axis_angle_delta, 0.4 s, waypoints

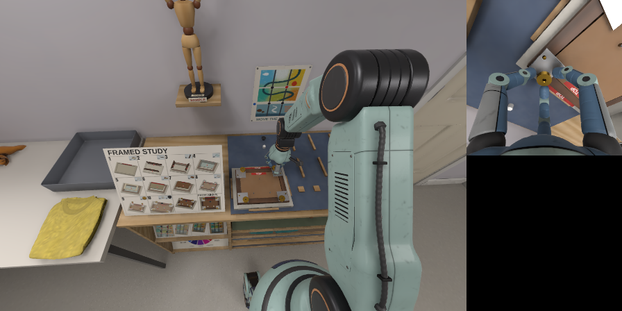R 476 -23 58, 0 0 -100, -25 97 0, 31, tips 0 -24 146, 20 12 146, -20 12 147. Base. Camera 43 205 737, 60 -4 -80, -7 -100 0

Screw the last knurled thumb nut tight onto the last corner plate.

position: 0.0 0.0 0.1; rotation: 0.00 0.00 1.00 40.4; gripper: 2.3; thumb: 0.0 0.4 0.0; index: -0.4 -0.2 0.0; middle: 0.4 -0.3 0.0
base: 0.0 0.0 0.0
